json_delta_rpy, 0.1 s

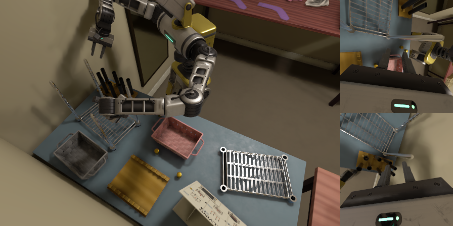R 467 -138 360, 50 -7 -87, 80 -37 48, 32. L 468 213 287, -29 -44 -85, -85 -28 44, 32. Base. Camera 525 756 986, -26 -50 -82, -87 49 -2

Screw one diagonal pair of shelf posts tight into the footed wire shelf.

{"right": {"position": {"x": 5.1, "y": -2.2, "z": 0.4}, "rotation": {"roll": -4.6, "pitch": 2.0, "yaw": 9.6}}, "left": {"position": {"x": 5.5, "y": 0.8, "z": 8.8}, "rotation": {"roll": 4.0, "pitch": 1.6, "yaw": 8.9}}}
